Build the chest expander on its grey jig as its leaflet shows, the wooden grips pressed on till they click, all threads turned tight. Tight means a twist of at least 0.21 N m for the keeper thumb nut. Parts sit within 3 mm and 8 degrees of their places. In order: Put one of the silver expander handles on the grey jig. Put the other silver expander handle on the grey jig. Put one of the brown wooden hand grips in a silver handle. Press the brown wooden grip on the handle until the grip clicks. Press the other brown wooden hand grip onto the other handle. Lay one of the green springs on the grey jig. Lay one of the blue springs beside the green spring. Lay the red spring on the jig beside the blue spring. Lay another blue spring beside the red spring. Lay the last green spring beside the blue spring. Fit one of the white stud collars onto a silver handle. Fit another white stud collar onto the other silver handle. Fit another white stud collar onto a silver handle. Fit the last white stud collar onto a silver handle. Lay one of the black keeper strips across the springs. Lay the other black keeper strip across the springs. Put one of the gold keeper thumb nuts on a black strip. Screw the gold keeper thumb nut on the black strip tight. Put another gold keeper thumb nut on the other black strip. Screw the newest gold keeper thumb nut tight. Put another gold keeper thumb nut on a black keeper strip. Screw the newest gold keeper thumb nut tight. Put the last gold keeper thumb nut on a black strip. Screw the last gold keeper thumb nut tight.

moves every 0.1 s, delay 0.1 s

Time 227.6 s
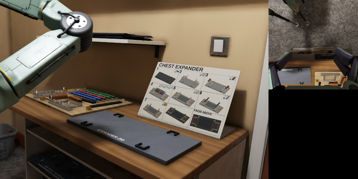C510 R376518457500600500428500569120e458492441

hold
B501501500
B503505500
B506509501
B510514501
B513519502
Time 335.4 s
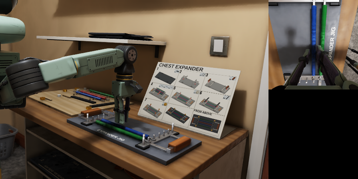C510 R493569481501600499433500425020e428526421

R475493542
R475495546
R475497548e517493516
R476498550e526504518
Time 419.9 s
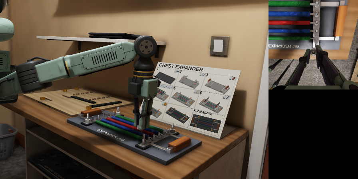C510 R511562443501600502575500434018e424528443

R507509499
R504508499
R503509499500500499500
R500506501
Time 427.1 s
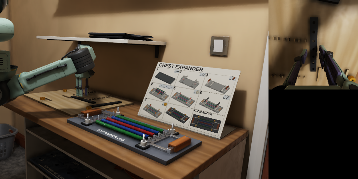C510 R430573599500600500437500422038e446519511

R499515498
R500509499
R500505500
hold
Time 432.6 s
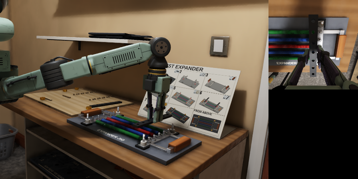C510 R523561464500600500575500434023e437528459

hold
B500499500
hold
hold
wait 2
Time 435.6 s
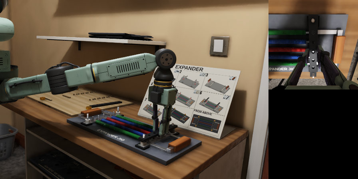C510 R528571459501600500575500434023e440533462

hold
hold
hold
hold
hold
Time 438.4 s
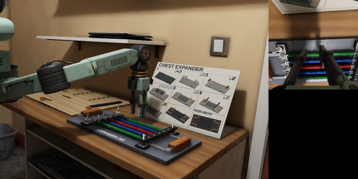C510 R507569507501600500572499431039e436530456

R477505550501502501500
R477503550
R476501550500501500500
R475500550
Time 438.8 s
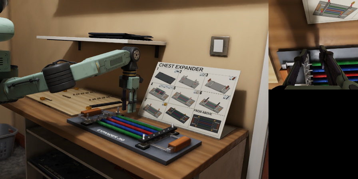C510 R496572529500600500571500429039e439530461

R475499548500501500500
R475499549
R475500548501501501500e512499527
R474500547e511499527
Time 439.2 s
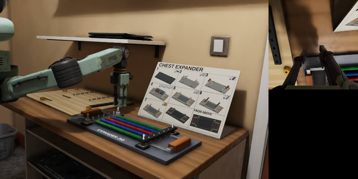C510 R484571550501600499570499428039e443527472

R473500547501501500500e510497529
R474501545500502500500
R478502538
R483502529
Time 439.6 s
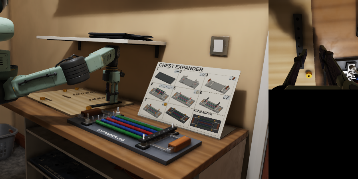C510 R472572570500600500568500427039e447526484

R490501517501501500500
R496501508
hold
R500500501
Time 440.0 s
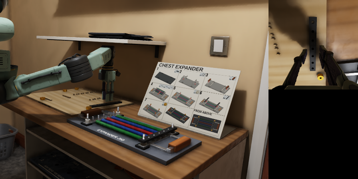C510 R467572578500600500567500426039e448525491

R500500500
hold
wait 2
R501508500
R501515499
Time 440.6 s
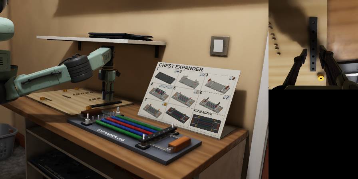C510 R467572578500600500567500426039e448526491

R501515499
R500510500
R500505500
R500502500
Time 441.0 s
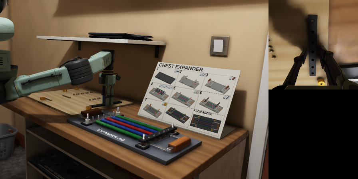C510 R467578578500600500567500426039e449528490

hold
R500500500500500500474
hold
hold
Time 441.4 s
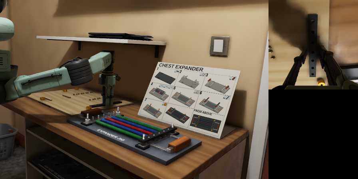C510 R467579578500600500567500426037e449528490

hold
hold
hold
R500498500
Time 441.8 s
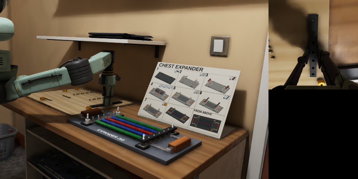C510 R467579578500600500567500426024e449528490

R499492499500499500500
R497485496
R492484487500499500500
R487487477500499500500
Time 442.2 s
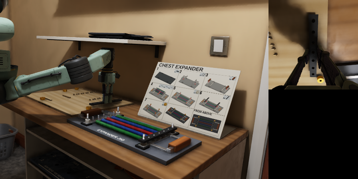C510 R466574577500600500568500427023e448527489

R485492464500498500500
R485498455
R489499448499498501500
R495496446499497501500
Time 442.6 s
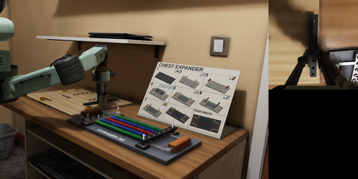C510 R460572560501600501570500428023e444525474

R500492445500497501500
R504488444500498501500
R507487446499498501500e471498464
R509487446499498500500e467491468
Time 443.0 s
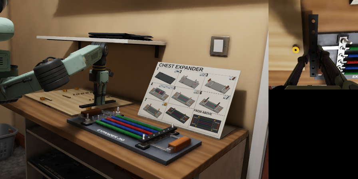C510 R462568536500600501572501431023e434527455

R509488451499498500500e471493474
R509489458499498500500
R507491470499498500500
R504493482
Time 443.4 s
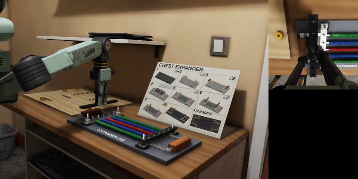C510 R466563516500600500575500433023e422526442

R502496492
hold
hold
hold
R500500500
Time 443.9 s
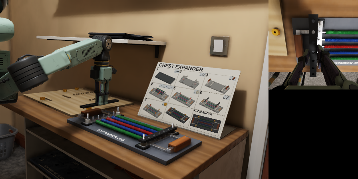C510 R467561513500600500575500434023e420526440

R501501499
R507503493
R512506488501500500500e496499497
R511507489e494496497
R507507493e494494498
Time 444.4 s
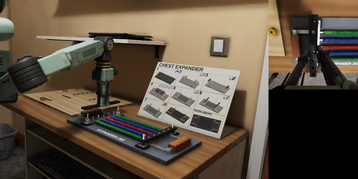C510 R470563511500600500575500434023e420526440

R505508498e497497499
R503509500
R500506502
R498502502
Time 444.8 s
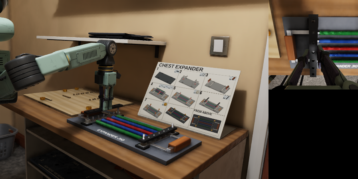C510 R472566509500600500575500434023e418525439

R497502501
R497502498
R499502496
R502502497
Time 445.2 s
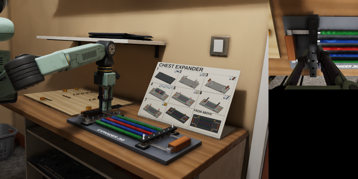C510 R472567509500600500575500434023e418525439

R502506500
R501511501
R500510499
R500505498
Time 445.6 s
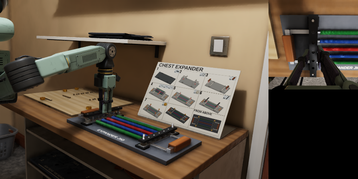C510 R472570509500600500575500434023e418527438

R499502500
R498501503
R500501501
R503501499
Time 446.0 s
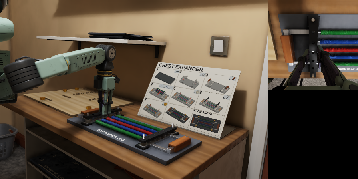C510 R472571509500600501575500434023e418527438

R502500501
R499501503
R499502502
R500503500
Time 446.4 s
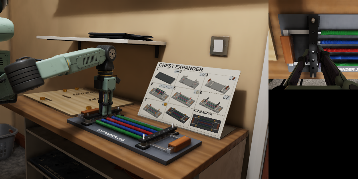C510 R472571509500600500575500434023e418527438

R501502499
hold
hold
R500500500
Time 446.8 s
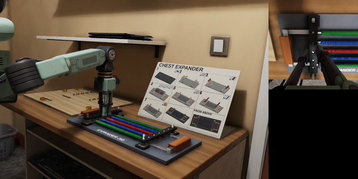C510 R472572509500600500575500434023e418528438

R500500500500500500510
R500501500
hold
hold
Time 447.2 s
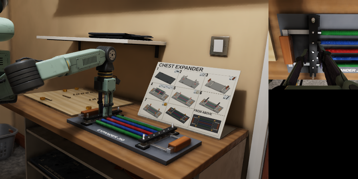C510 R472572509500600501575500434033e418528438

R500498500
R500492500
R500486500
R499486501500499500500
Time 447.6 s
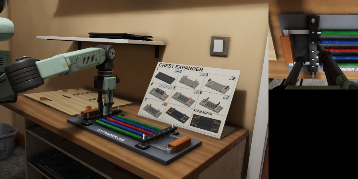C510 R472570509500600500575500434034e418527438

R498489503500497500506
R495493509500491500500
R491496517500486500500
R486500527500483500500
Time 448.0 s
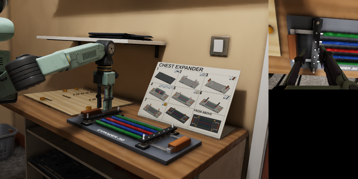C510 R470566512500600501581500441039e419525439

R481502535500482500500
R477504543500481500500
R476505546500481500500
R476506546500481500500
